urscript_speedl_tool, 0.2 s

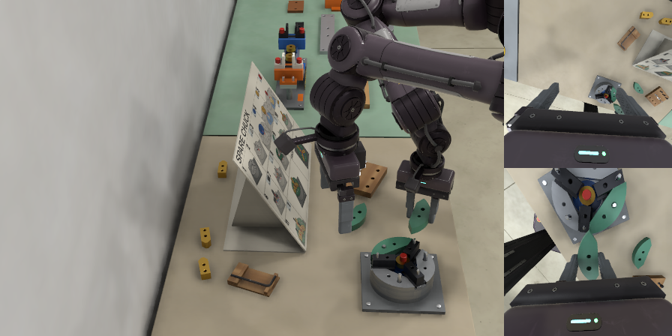R 312 1046 1173, 0 100 0, -91 0 42, 37. L 100 794 928, 0 100 0, -16 0 99, 110. Base. Camera 1161, -3 61 79, 100 5 0

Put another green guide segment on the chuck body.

speedl(in_tool([0.211, -0.080, -0.032, -0.03, 0.02, -0.78]), a=5) # right
rq_move(193) # right
speedl(in_tool([0.000, -0.004, 0.000, 0.00, 0.00, 0.00]), a=5) # left
rq_move(0) # left
set_base([0.000, 0.000, 0.00])
